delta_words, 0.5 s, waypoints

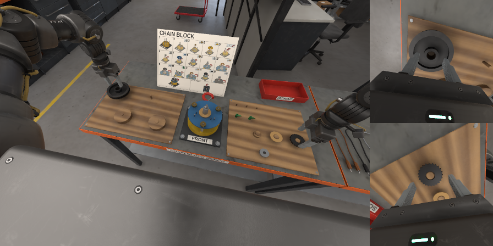R 524 533 249, 0 100 0, -38 0 -92, 83. L -392 512 568, 0 100 0, 98 0 -22, 58. Base. Camera 587, 0 86 52, 100 0 0

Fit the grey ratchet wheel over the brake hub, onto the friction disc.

R right 7 down 2 near 1 tipaway 0 L left 1 down 1
